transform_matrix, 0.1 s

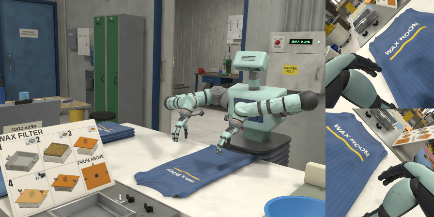R 561 -135 920, 0 5 -100, 100 4 0, 72, tips 12 -3 104, 18 82 105, 3 82 105. L 552 123 920, 0 -9 -100, -100 -4 0, 72, tips 12 3 105, 18 -82 106, 3 -82 105. Base. Camera 1780 897 1386, -71 -68 -19, -70 72 3
right matrix: -0.043 0.999 -0.002 0.561 0.998 0.043 0.052 -0.135 0.052 0.000 -0.999 0.920; gripper: 0.072; thumb: 0.012 -0.003 0.104; index: 0.018 0.082 0.105; middle: 0.003 0.082 0.105
left matrix: 0.044 -0.999 0.000 0.552 -0.995 -0.044 -0.087 0.123 0.086 0.004 -0.996 0.920; gripper: 0.072; thumb: 0.012 0.003 0.105; index: 0.018 -0.082 0.106; middle: 0.003 -0.082 0.105
base: 0.000 0.000 0.000

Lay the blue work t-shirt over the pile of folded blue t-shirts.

right matrix: -0.039 0.999 -0.003 0.563 0.995 0.039 0.089 -0.116 0.089 0.001 -0.996 0.899; thumb: 0.013 -0.002 0.104; index: 0.018 0.081 0.105; middle: 0.003 0.081 0.105
left matrix: 0.038 -0.999 0.001 0.556 -0.994 -0.037 -0.102 0.129 0.102 0.003 -0.995 0.899
